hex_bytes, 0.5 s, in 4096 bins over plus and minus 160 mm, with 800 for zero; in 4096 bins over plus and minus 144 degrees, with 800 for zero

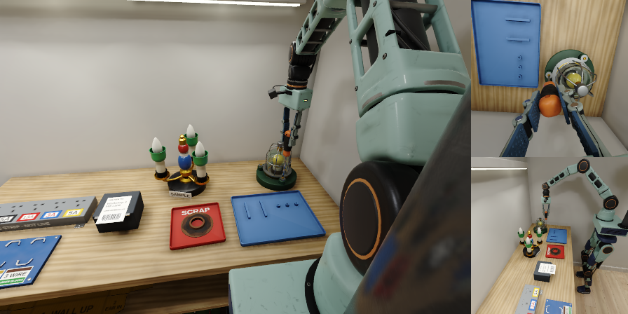R 200 348 725, 0 100 1, -47 0 88, 31. Base. Camera 580, 1 51 86, 100 -2 0

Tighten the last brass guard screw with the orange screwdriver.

7DD807810805802B76FF6800800800
